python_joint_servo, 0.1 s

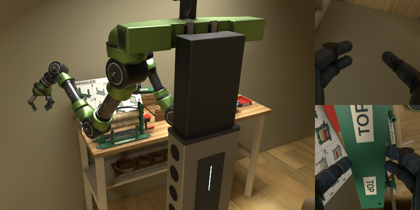R joints -34 27 125 -27 -110 -150, 505 22 285, 11 14 -98, -98 20 -8, 44, tips 0 -31 145, 12 30 146, -12 30 146. L joints 21 30 103 -42 -99 -116, 602 503 230, 30 16 -94, -16 98 11, 41, tips 0 29 146, 12 -29 147, -12 -29 147. Torso joints 611. Base. Camera -868 594 840, 81 -43 -40, -46 -89 1
right.servo_j([-0.601, 0.466, 2.188, -0.465, -1.923, -2.616])
right.gripper.move(0.044)
right.move_thumb(0.000, -0.031, 0.145)
right.move_index(0.012, 0.030, 0.146)
right.move_middle(-0.012, 0.030, 0.146)
left.servo_j([0.363, 0.522, 1.803, -0.728, -1.731, -2.017])
left.gripper.move(0.041)
left.move_thumb(0.000, 0.029, 0.146)
left.move_index(0.012, -0.029, 0.147)
left.move_middle(-0.012, -0.029, 0.147)
torso.move(0.611)
base.move(0.000, 0.000, 0.000)

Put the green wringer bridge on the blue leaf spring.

right.servo_j([-0.702, 0.481, 2.119, -0.420, -1.926, -2.609])
right.gripper.move(0.029)
right.move_thumb(0.000, -0.002, 0.134)
right.move_index(0.012, 0.007, 0.139)
right.move_middle(-0.012, 0.005, 0.138)
left.servo_j([0.363, 0.521, 1.804, -0.727, -1.731, -2.017])
